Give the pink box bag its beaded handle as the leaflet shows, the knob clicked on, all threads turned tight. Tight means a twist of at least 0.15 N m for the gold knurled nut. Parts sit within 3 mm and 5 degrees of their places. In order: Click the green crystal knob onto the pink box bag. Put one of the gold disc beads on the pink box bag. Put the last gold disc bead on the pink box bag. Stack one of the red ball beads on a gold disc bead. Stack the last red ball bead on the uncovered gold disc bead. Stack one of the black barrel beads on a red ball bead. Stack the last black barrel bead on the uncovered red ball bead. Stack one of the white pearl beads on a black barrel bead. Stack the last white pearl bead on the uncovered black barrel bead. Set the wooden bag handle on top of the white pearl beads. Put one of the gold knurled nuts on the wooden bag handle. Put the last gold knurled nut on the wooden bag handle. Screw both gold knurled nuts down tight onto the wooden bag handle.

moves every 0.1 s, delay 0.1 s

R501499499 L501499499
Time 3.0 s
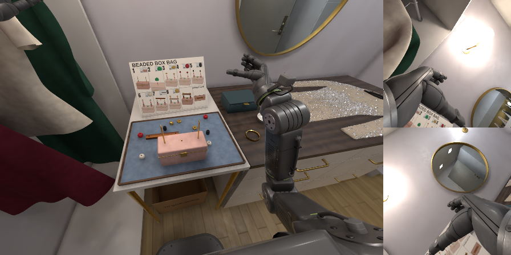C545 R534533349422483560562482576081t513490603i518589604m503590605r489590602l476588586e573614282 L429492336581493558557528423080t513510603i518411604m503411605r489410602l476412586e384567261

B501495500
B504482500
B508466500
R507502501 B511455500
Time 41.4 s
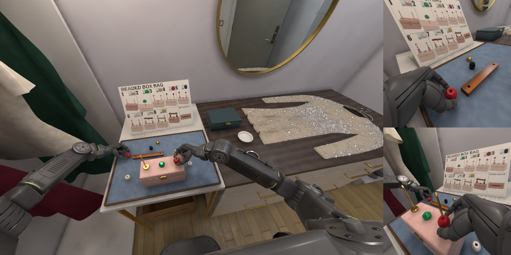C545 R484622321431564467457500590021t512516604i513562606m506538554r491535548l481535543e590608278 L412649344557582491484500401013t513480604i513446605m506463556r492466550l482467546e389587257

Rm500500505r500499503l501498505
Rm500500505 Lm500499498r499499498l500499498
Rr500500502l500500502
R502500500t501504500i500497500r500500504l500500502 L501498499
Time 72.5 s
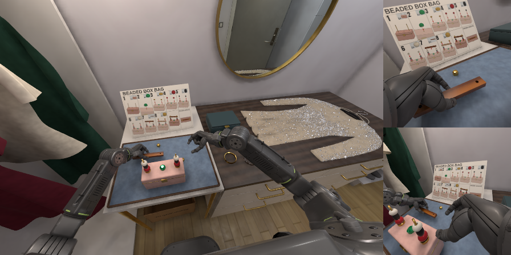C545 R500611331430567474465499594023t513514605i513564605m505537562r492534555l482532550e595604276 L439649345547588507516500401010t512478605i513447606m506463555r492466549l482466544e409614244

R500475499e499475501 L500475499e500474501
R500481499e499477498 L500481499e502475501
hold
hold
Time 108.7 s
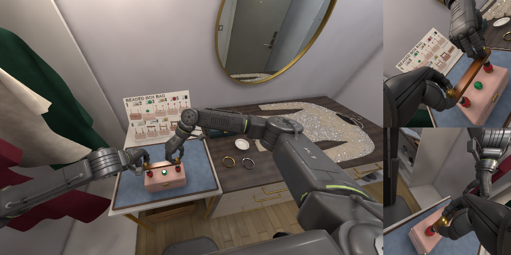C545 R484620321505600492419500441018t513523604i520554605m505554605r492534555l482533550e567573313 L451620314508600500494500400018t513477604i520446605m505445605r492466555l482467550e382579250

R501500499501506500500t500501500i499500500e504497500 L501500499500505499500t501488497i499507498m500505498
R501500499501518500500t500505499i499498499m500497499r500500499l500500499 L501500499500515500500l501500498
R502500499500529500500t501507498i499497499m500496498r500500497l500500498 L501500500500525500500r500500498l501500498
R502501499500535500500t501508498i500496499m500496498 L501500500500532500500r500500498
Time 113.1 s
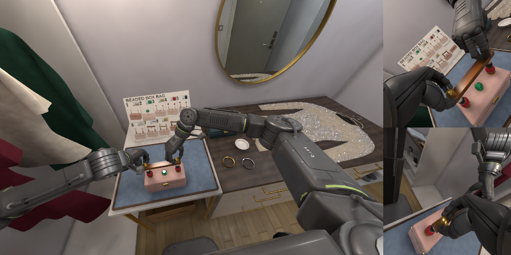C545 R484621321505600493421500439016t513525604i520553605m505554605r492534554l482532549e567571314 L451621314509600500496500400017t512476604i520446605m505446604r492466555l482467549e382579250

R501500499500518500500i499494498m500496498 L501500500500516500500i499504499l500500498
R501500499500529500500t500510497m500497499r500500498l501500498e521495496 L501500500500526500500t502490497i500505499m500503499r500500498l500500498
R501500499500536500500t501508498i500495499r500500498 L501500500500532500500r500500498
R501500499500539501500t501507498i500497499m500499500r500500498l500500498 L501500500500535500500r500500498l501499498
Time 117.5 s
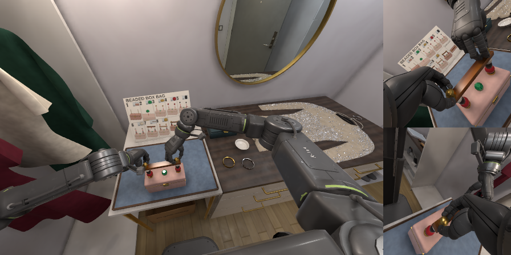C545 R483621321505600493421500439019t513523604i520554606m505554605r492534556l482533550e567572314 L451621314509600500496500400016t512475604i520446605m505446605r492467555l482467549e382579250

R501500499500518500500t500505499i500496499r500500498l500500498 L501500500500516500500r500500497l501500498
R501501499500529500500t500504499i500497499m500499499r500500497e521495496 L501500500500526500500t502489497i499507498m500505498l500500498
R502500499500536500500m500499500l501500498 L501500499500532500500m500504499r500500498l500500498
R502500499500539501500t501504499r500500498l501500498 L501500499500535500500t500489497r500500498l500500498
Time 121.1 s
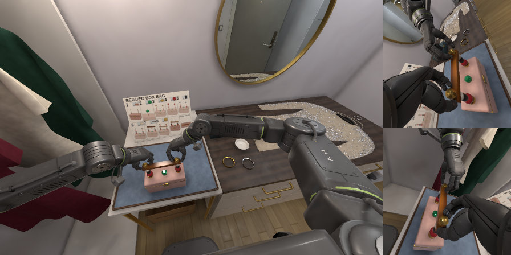C545 R484620321499597475400500505030t513518604i520561605m505560605r492534555l482533550e578571311 L451620314491599507436500423030t513482604i520440605m505440605r492467556l482467550e379573249

R499499496508454502500t500505500i500495500m500495500e471503509 L500499501495457490500t500495500i500505500m500504500
R499499496511454503500i500495500m500495500e472500508 L499500500495458488500t500495500i500505500e506511505
R499499497512459504500t500504500i500495500m500495500e476498507 L499500500496463487500t500496500i500505500m500504500
R500499497510467505500t500502500i500498500m500499500 L499500499498470489500t500496500m500504500
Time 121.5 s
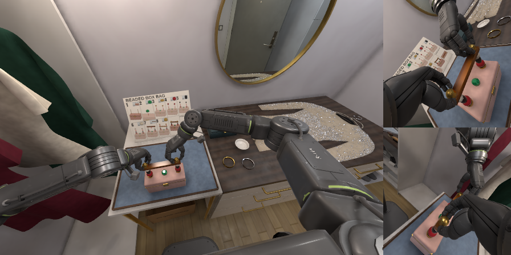C545 R484620321506599487411500454019t513523604i520555605m505555605r492534555l482533550e569572313 L451620314502600500480500402020t513477605i520445605m505444605r492467556l482467550e381577250

R501500498506479503500t500504499i499498499m500498499l500500499 L500500499499481493500t500497499i499502499m500501500
R502500499503491502500t500509498i499496499m500496499r500500498l500500498 L501500499500492497500t501493498i499503499m500501499r500499498l500500498
R502501499501506500500t500511497i499495499m500495498l501500498 L501500499500505499500t501491498i499504499m500502499r500500497l501500498
R501501499500518500500m500495498r500500497l501501498 L501500499500516500500t501490498i499505499m500503499
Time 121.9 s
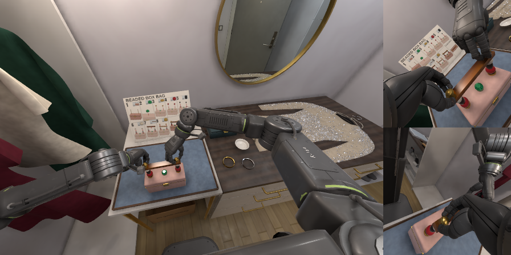C545 R484621321505600493420500440016t513525604i520553605m505554605r492534554l482533548e567572313 L451621314509600500494500400016t512475604i520447605m505446604r492466554l482467548e381579250

R501501499500529500500t500510497i499494498m500494498l501501498 L501500500500526500500i499506498m500503499r500500498l501500498
R501500499500535500500t501510497r500500498 L501500500500532500500t501490497m500504499r500500498
R502500500500538500500r500500498l500500498e525493494 L501500500500535500500t501493498i499505499m500502500r500500498l500500498
R502500500500538501500r500500498 L501500500500535500500r500500498l500500498
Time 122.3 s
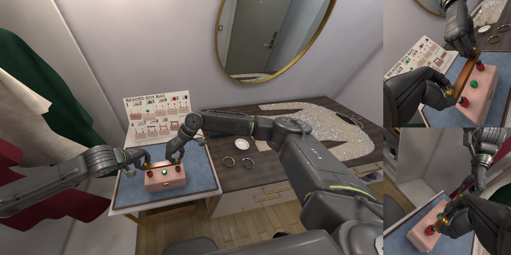C545 R484621321503600492403501474015t512525604i520552605m505553605r492534551l483534546e575571312 L451621314508600497461500408015t513474604i520447605m505447604r492467551l483467546e379575248

R502500499500537501500 L501500500500534500500m500503499r500500498
R501500499500535501500r500500498l500500498 L501500500500533500500r500500498l500499498
R501500499500533500500 L501499500500533500500
R501500499500533500500 L501499500500534500500t499491498r500499498
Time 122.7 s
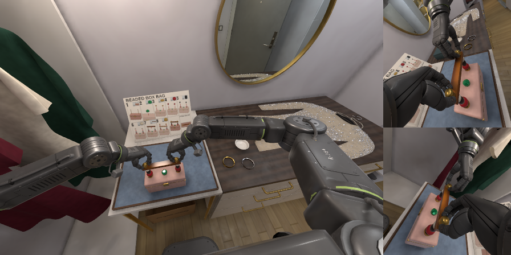C545 R484621321499600492401500516015t513526604i520553605m505553605r492534549l482534544e580569310 L451621314506600494428500430015t514475604i519447605m505447604r492467549l482466544e379572249

R501500499500534500500r500501499l500501499 L501499500500536500500i500505498l500499499
R502500499500535500500 L501500500500537500500t499490497i500506498m500504499
R502500499500537501500 L501500500500539500500r500499499
R501500499500537501500 L502499500500540500500t498490497e514503525
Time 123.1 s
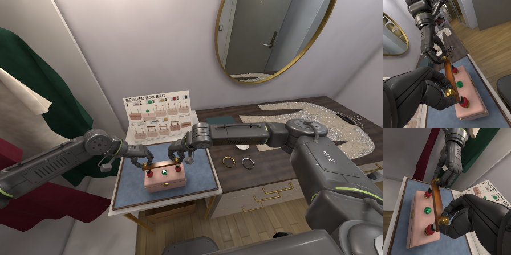C545 R484621321496600493416500554015t513526604i520553605m505553605r492535548l482535543e581572309 L451621314503600491406500466014t514474604i520447605m505446605r492466548l482465543e381573254

R501500499500534501500r499501499 L502499499500538499500m500505498r499499499
R501499499500528500500t501507498i499496499m500496498 L502499499500532500500t499493498i499504499m500504499e513497523
R501499500500518500500t501503500i500499500m500499500r501500500 L501499499500521500500t500497500i500501500m500501500r500500501
R501498500t500499500i500501500m500501500r501499501 L501498499t501500500i500499500m500499500r501501500
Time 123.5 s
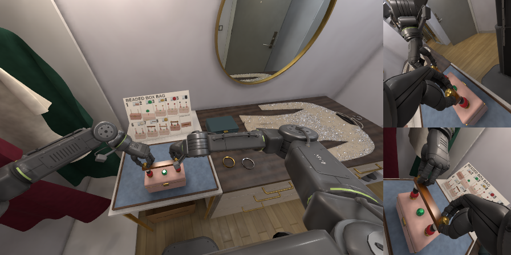C545 R484621321493600495439500579016t513525604i520553605m505553605r492535547l482535543e578577309 L451621314500600491400500505015t513475604i520447605m505446605r491465547l482465543e386573262

R501498499500503500500i500502500m500502500 Lt500501500i500498500m500498500
Rt500499500i500502500m500502500 Lt500501500i500498500m500498500
Rt500499500i500502500m500503500 L501499499t500502500i500497500m500497500
Rt500496500i500504500m500506500r500500501l500500501 Lt500505500i500494500m500495500r500500501l500500501
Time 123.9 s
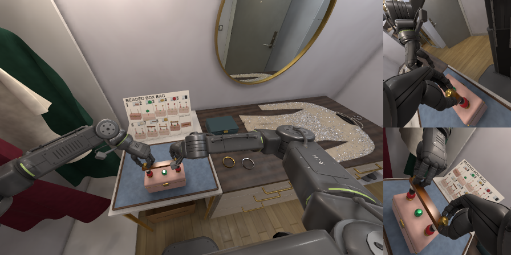C545 R484620321493600495441500581020t513523604i520556605m505555605r493534548l482535543e577577309 L451620314500600491400500508020t514477605i521445605m505444605r492466547l482465543e386573262

R501500499t500495500i500504500r499500503l501498502 Lt499505500r499499504l501502502
Ri500504500r499499503l500499504 Lr499501504l500502504
Rr500498503l500499503 Lr500501503l500501503
Rr500499503 Lr500502503
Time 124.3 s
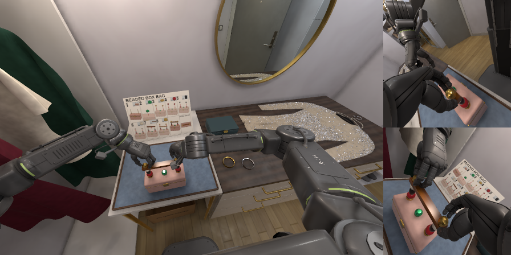C545 R484621321493600495441500581029t513518604i520560605m505560605r492533552l482533547e577577309 L451620314499600491400500507029t513481605i521440605m505440605r492466551l482467546e386573262

R501500499l500500501 Li499500500r500500502l500500501
Rl500500501 Lr500500502l500500501
Rr500500501l500500501 Ll500500501
Rr500500501l500500501 Lr500500502l500500501
Rl500500501 Ll500500501
Rr500501501l500500501 Ll501500501
R501499499499496501500r500501501l501500502 L500499499502495500500r500499501l501500502
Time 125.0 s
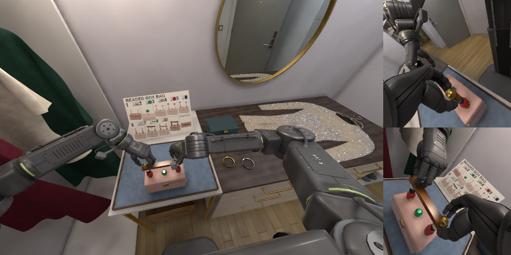C545 R484621321493600495441500581030t513518604i520561605m505561605r492533555l482533549e577577309 L451620314499600491400500507029t513482605i520439605m505440605r492467555l482467549e386573262

R501499499498489503500 L500499498505487500500
R501499499496480504500e515488498 L500499497509478500500
R501499499494473505500 L501499496511470501500
R501499500493469505500 L501499496511467502500
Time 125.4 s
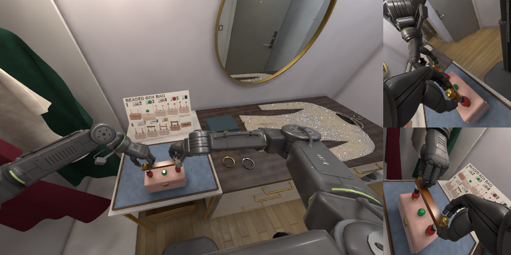C545 R484621320491599489427501568030t513518604i520561605m505561605r492534555l482533550e581574308 L451621314500600499401500486029t513482605i520439605m505440605r492466556l482467550e382572256

R501498501494468506500 L502499497510467503500
R501498502494469505500 L502499498508468502500
R501499502495470503500 L502499499506469502500
R500499501497470502500 L502498499503468501500
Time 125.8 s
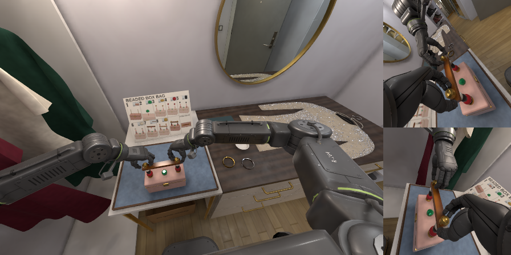C545 R484621321492597478407501537030t513518604i520561605m505561605r492534555l482533550e583571309 L451620314495600508414500449029t513482605i520439605m505440605r492466556l482467550e378571249

R499499500498468501500 L501499499501467500500
R498499499500465501500 L501499500499464499500
R498499498503461500500 L500499500498461496500
R499499497506457501500t500504500i500496500m500496500 L500499500496458493500t500494500i500505500m500505500e506511506
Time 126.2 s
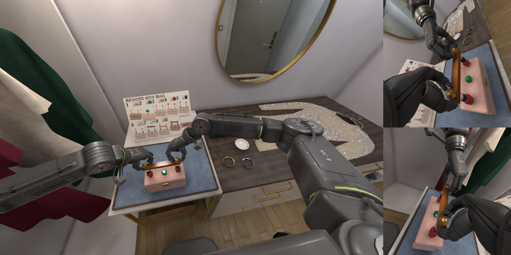C545 R484621321501597476400500498030t513518604i520561605m505561605r492534555l482533550e577572311 L451620314493600505441500419029t513482605i520439605m505440605r492466556l482467550e379574249

R500499497509454502500 L499500500496457490500
R500499497510457504500t500504500i500496500m500496500 L499500500496460489500t500494500i500505500m500505500
R500499497510463505500t500504500i500496500m500496500e480498506 L499500499497466489500t500499500i500501500m500501500
R501500497507473504500i500496500m500496500 L500500499499476491500t500494498i500503499m500502499r500500499l500500499
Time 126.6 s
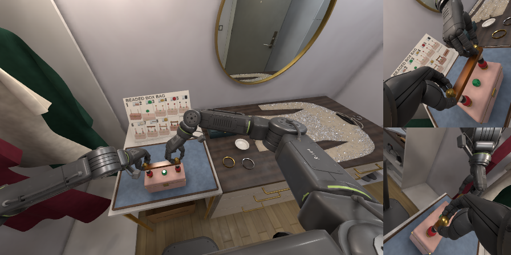C545 R484620321506599489414499450020t513523604i520556605m505556605r492534555l482533550e569573313 L451620314504600499485500401019t513477605i520445605m505445605r492466556l482467550e381578250

R501500498504485502500t499500500i499500500m500500501 Lt501490497i500505499m500504499r500500497l500500498
R502500499502499501500t500504499i499499500m500499500r500500499l500500499e500496501 L501500499500499498500t501488496m500505498
R501500499501512500500t500508498i499497499m500497498r500500497l500500498 L501500500500511500500t501489497i499505499r500500497l501500498
R502500499500523500500t500504499i500499500m500498499 L501500500500521500500t501489497i499505498l501500498
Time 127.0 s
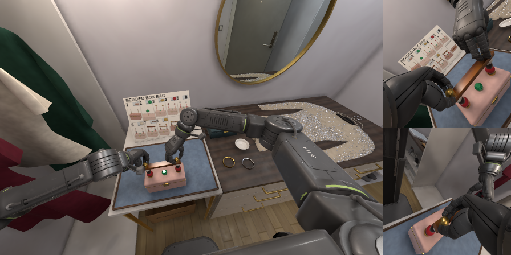C545 R484621321505600493418500443017t513525604i519554605m505554605r492534554l482533549e568571314 L451621314509600499492500400015t513474604i520446605m505447604r492466553l482467548e381578249

R502500499500532500500t500505499i500498499m500497499l500500498 L501500500500529500500r500500498
R502500499500537500500t501506499i500497499r500500498l500500498 L501500500500534500500r500500498l500500498
R502500499500539500500t502507499i500496499m500497499r500500498 L501500500500535500500r500500498l500500498
R501500499500538501500t503508498m500496499r500500498l500500498e520491495 L502499500500535500500t501491498m500503500r500500498
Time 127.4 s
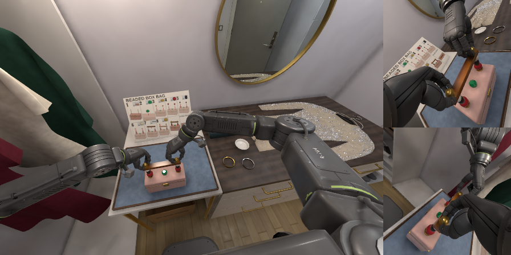C545 R484621321503600492402501479016t511526604i520554605m505554605r492534551l482533547e576570312 L451621314508600496457500410015t513474604i520446605m505447604r492466551l483467546e379574247

R501500499500536501500t503509498i499495499r500500498 L502499500501534500500t500492498i499503500m500502500r500500498l500500498
R501499499500534501500t503510497m499495498r500500498l501501498 L502499500501533500500t500493498
R502499499500533501500r500501498 L502500500501533500500t500492498r499499499l500499499
R502500499500533501500l500501498 L501500500500535500500t500490498i500504499m500503499r499499499
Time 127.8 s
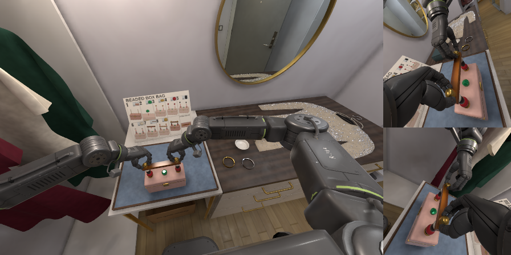C545 R484621321498600492402500521015t512526604i520554605m505553605r492534549l483534545e581568310 L451621314506600494425500434016t513475604i519446605m505447605r492466549l482467544e379572249

R501500499500535500500t503509497i499494498r499501499 L502500499500537500500t500489497i500505499
R501500499500536500500 L502500499500539500500m500503499r500499499l500499499e511501522
R501499499500538500500 L502499499500540500500i499505498
R501499499500536501500m500497499r500501499l500501499e490509502 L502499499500539500500t501490497r500499499
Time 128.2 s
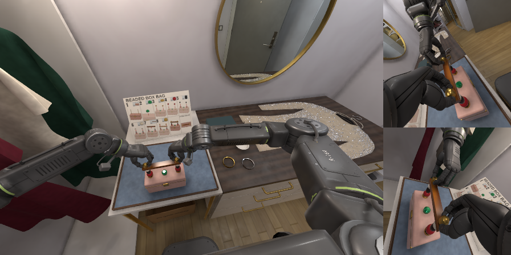C545 R484621321495600493419500558015t513526604i520554605m505553604r491535548l482534543e581572309 L451621314502600492404500472015t513474604i520446605m505447604r492465548l482465543e382573255

R501499499500532501500 L502499499500535500500
R501499499500523500500t501505499i500497500m500499500 L502499499500526500500t500496499i500502500m500501500
R501498499500513500500t499500500i500501500m500501500r500499501l500499501 L502498498500515500500t499500500i500500501m500499500e507497512
Rt500499500 Lt500501500i500499500
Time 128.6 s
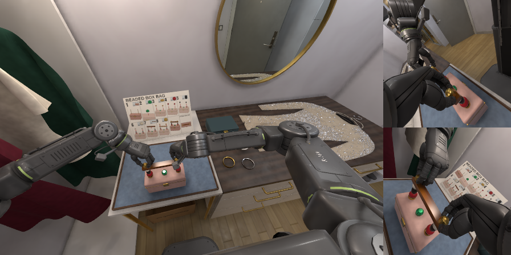C545 R484621321493600495440500580016t512525604i520554605m505553605r492535547l482535543e577574310 L451621314500600491400501506016t513475605i520446606m505447605r492465547l482465543e386573261

Rt500499500i500502500m500502500 Lt500501500i500498500m500498500
Rt500499500i500502500m500503500 Lt500501500i500497500m500498500
Rt500498500i500503500m500503500 Lt500502500i500497500m500497500
Rt500497500i500503500m500504500 Lt500505500i500495500m500495500r500500502l500501503
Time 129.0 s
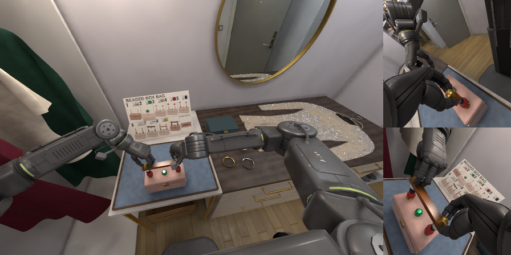C545 R484621321493600495441500581021t512523604i520557605m505556604r492534548l481534544e577574310 L451621314500600491400500507021t513478605i520443606m505444605r492465547l482465543e386573262

Rt500497500i500503500r500500501l501500501 Lr500501503
Rt500497500m500503500r500500503l500500502 Lr500501506l500501505
Rt500497500i500502500l500499503 Ll500500503
R501499499499496501500 L500499499502495500500m500499501l500500502
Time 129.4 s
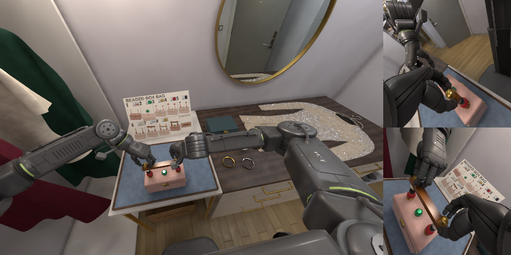C545 R484621321493600495441500581028t512519604i520560605m505560605r492534551l482534546e577574310 L451621314500600491400500507029t512482605i520439606m505440605r492466553l482466548e386573262

R501499499498490503500m501501500r500500502 L500499499505487500500r500500502l500500501
R501499500495481506500l500500501 L499499498509478501500l500500501
R501500500493474507500r500500502l501500501 L500499497512471502500
R501499501491470508500l501500501 L501499496512468502500r500500501
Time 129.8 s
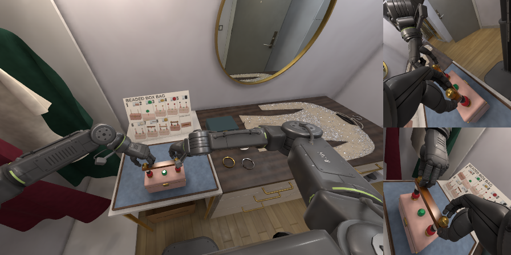C545 R484621321490599488427501569030t512518604i520561605m506560605r492534553l482533547e581572309 L451621314499600499401499486030t512482605i520439606m505439606r492466554l481466549e382572256

R501499501492470507500r500500502l500500501 L502499497511467502500l501500501
R501499502493471506500l500500501 L502499498508468502500l501501501
R500499502494472504500l500500501 L502499499506469502500
R500499501495472502500r500500501 L502499499504469502500
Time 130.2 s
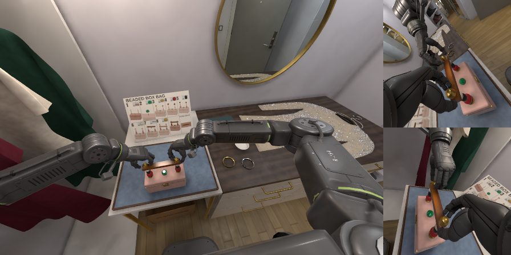C545 R484621321490596476408500540030t512518604i520561605m506561605r492534555l482533549e583569309 L451621314494599509413499450030t512482605i520439606m505439606r492466555l482467550e378571249

R499499500497470501500l500500501 L501499499502467501500
R499499499499465501500 L501498500500464499500e503508503
R498499498503459501500 L500499500497460496500
R498499497507455501500t500504500i500496500m500496500 L500499500496458492500t500494500i500506500m500506500
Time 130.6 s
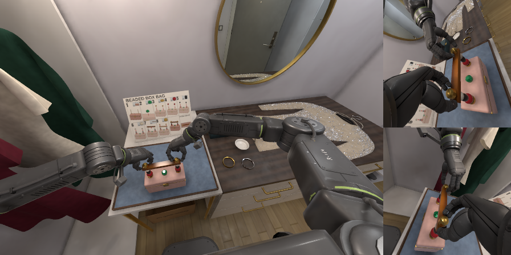C545 R484621321500596472400500501030t512518604i520561605m506561605r492534555l482533550e577571311 L451620314491599506441500419030t512482605i520439606m505439606r492466555l482467550e379573249

R499499496512452503500e470501509 L499500500495457489500
R500499496514454504500i500495500 L499500500496460487500t500494500i500506500m500506500
R501499496513460506500t500503500i500495500m500496500 L499500499497466488500t500498499i500502499m500502499
R501500497510472505500t500503500 L500500499498476491500t501493498i500504499m500504498r500500499l500500499
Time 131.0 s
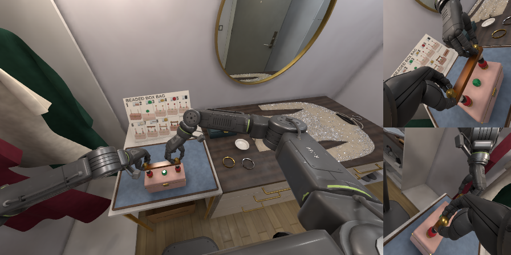C545 R484621321507599488414500450021t512522604i520555605m506556605r492534555l482533550e568571313 L451621314504600499484500401018t512477605i520445605m505446606r492466555l482467550e381578250

R501500498506485503500t500503500m500497500 L500500499499487495500t501490497i500505499m500505498r500500497l500500498
R501500499503499501500t500501500m500501500 L501500500500499498500t501492498i500504499m500503499
R501500499500512500500t501506498i499497499m500499499r500500499l501500499 L501500500501510499500l501500498
R502500499500524500500t501509498i499496499m499497499r500500497l501500498 L501500500500521500500r500500498l501499498
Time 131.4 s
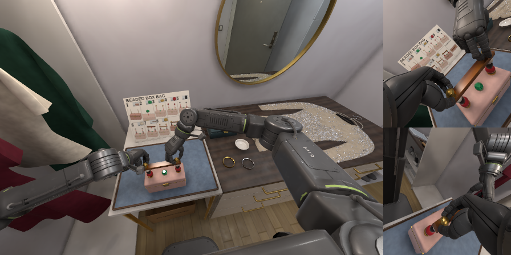C545 R484621321505600493418500443018t512524604i520553605m506554604r492534555l482533549e568572313 L451621314509600499492500400015t512475604i520447605m505448604r492466553l482467548e381579249

R502500499500533500500 L501500499500529500500t502492498r500500498
R502500499500537500500t501509498i499495499m500496499l501500498e526493494 L502500499500534500500r500500498l500500498
R501500499500539501500t502509498i499494499r500500498l500500498 L502500499500535500500
R501500499500537501500t502510497i499493498r500500498 L502499500500535500500i499505499m500502499r500500498l500500498e496486503
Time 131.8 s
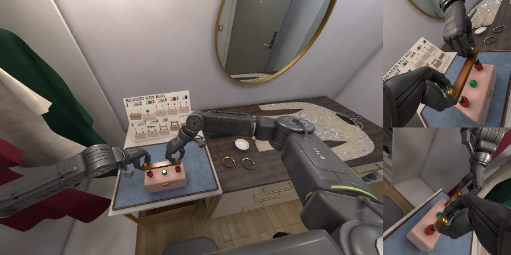C545 R484621321502600492402501480015t512525604i520553605m505553604r492534552l482533547e576570312 L451621314508600496456500410015t512474604i520446605m505448604r492466550l482467545e379574247

R501500499500535501500m500496499r500500498l500500498 L501499500500534500500t502491498m500503499r500500498
R502500499500533501500i499494498r500500498 L501499500501533500500t502490498i499506499m500504499
R502499499500533501500 L502499499501533500500i499506498r500499498l500499499
R502499499500533500500r500500498l500501498 L502500499500534500500t501490497i499507498
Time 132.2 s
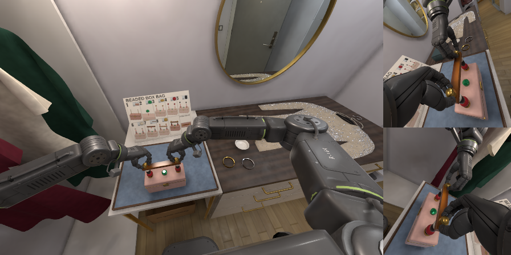C545 R484621321498600492402500520015t512525604i520553605m506553605r492534550l482533545e581568310 L451621314506600494425500434014t513474604i520446605m505448604r492466548l482466544e379571249

R501500499500534500500 L502500499500536500500
R501500499500536500500 L502500499500539500500
R501499499500538501500t502509498r500501499l500501499 L502499499500541500500
R501499499500537501500 L502499498500539500500r499499499
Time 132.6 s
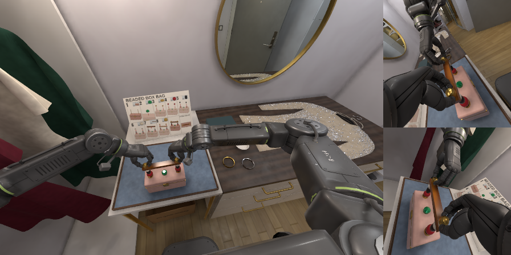C545 R484621321495600493419500558015t512525604i520553605m506553605r492534548l482535543e581572309 L451621314502600492404500472014t513474604i520446605m505448604r492465547l482465543e382573255

R501499499500532501500e488512501 L502499498500535500500
R501499499500524500500t501505499i500497499m500498499 L501499498500526500500t501495499i499503499m500502499
Rt500501500i500501500m500501500r500499500 L501498498500515500500t501500500i500499500m500501500r501501500e507498512
R501498499t500499500 Lt500501500m500499500
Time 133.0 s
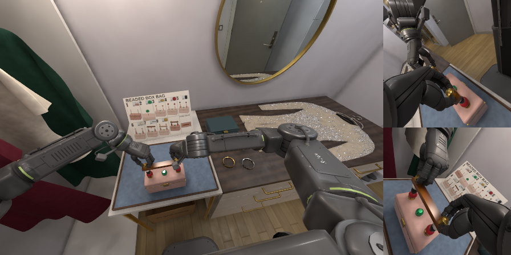C545 R484621320493600495441500580016t512524604i520553605m506553605r492535548l482535543e577576309 L451621314500600491400501506015t512475604i520446605m505448605r491465547l482465543e386574261

Ri500502500m500502500 Lt500501500i500498500m500498500
Rt500498499i500502500m500503500 Lt500502500i500498500m500497500
Rt500498500i500503500m500503500 L500499499t500502500i500497500m500497500
Rt500495500i500506500m500505500r500500503l500499503 Lt500505500i500496500m500494500r499500503l500500501
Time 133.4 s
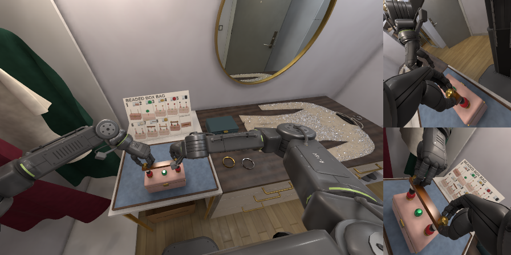C545 R484620321493600495441500581021t512522604i520556605m506556605r492534548l482535543e577576309 L451621314500600491400500507021t512477604i520443605m505445605r492465547l482465543e386573262

Ri500505500r500499503 Lr499501503l500501505
Rm500503501r500500505l500498505 Li500498500r500501506
Rl500500503 Li500499500l500501502
R501500499499496501500l500500502 L501499498502495500500l500500501
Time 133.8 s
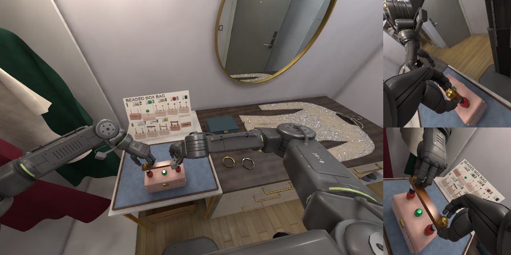C545 R484621321493600495441500581030t512518604i520561605m506560605r492533553l482533548e577576309 L451621314500600491400500507029t512481604i520440605m505440605r492467553l482467548e386573262

R501500499498489503500r500500503l501500502 L500499498505487500500r500500502l500500501
R501500499496481505500l501499502 L500499497509478501500r500500502l501501503
R501500499494473506500 L500499497511471502500e483491474
R501499500493470506500 L501499496511467502500
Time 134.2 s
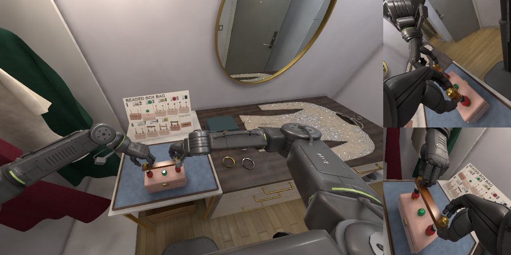C545 R484621320491599489427501568030t512518604i520561605m506560606r492533555l482533550e581574308 L451621314499600499401499486029t512482604i520440605m505440605r492467555l482467550e382572256

R501499501493469506500 L502499497510467502500
R501499502493470505500 L502499498508468502500
R500499502494471504500 L502499499505469502500
R499499501496470502500 L502499499503468501500
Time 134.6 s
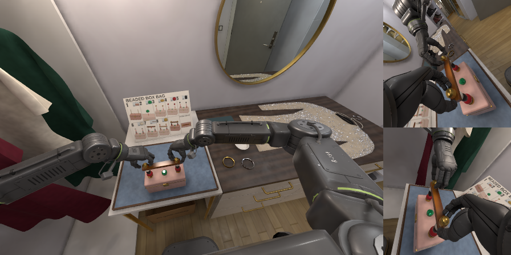C545 R484621321491597477408501538030t512518604i520561605m506560606r492533556l482533550e583571309 L451621314495600508414499450029t512482604i520439605m505440605r492467555l482468550e378570250

R499499500498469501500 L501499499501467500500
R499499499500465501500 L501499499500464498500
R499498498503460501500 L500499500498461496500
R499499497506456501500t500504501i500494500m500494500 L500499500496458493500t500495500i500505500m500504500
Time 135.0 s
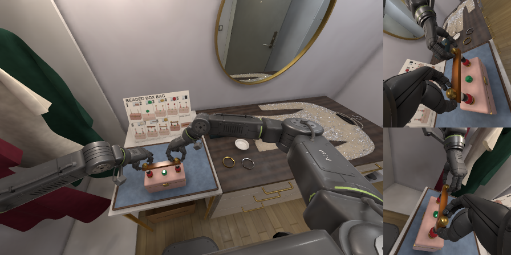C545 R484621321500597475400500499030t512518604i520561605m506560606r492533556l482533550e577572311 L451621314493600505441500419029t512482604i520439605m505440605r492467555l482468550e379573249

R499499497510453502500e471501509 L499499500495457490500
R500500497512456504500t500505500i500494500m500494500 L499500500496460489500i500505500m500504500
R500499497511462505500i500498500m500499500 L499500500497466489500t500496500i500504500m500504500e504509503
R501499497508473504500t501506498i499497499m500497498r500500499 L500500499499476492500t501498500i500501500m500501500
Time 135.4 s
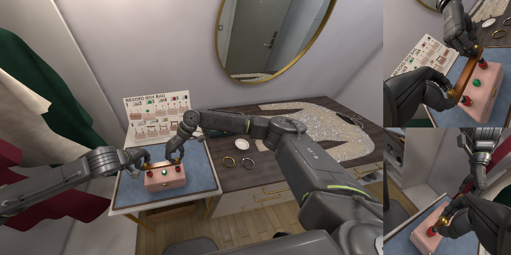C545 R484621321506599488414499450019t512523605i520555606m506554606r492533556l482533550e569572313 L451620314505600499485500401019t512477604i520445605m505445605r492467555l482468550e381577250

R501500498505485502500t501510498i499495499m499495498r500500498l500500498 L501500499t501494498i499503499m500502499r500499499l500499499
R501500499502499501500t501512497i499494498m499494498r500500497 L501500499500499498500t502491498i499504499m500502499r500500497l500500498
R501500499501512500500l501500498 L501500500500511499500t501495499i500502500m500501500
R501500499500524500500t501511497r500500498l501500498 L501500500500521500500t502494499i500503499m500501500l500500498
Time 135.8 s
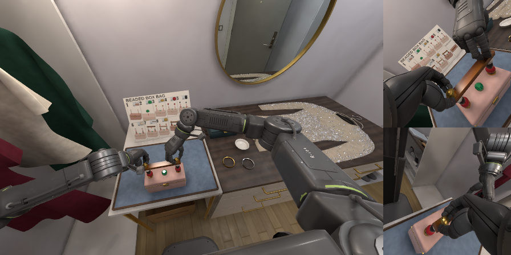C545 R483621321505600493418500443015t512525604i520553605m505552605r492533553l482533548e568572313 L451621314509600499492500400016t512475604i520446605m505447604r492466553l482467549e381578249

R502500499500533500500r500500498 L501500500500529500500t501494499r500500498l501500498
R502500499500537501500r500500498l500500498e526493494 L501500500500533500500t501493499i500504499m500502500r500500498
R502500499500538501500r499500498l500500498 L501500500500535500500t500494499m500501500r500500498l500500498
R501500499500537501500 L501500500501535500500t499493498r499499498
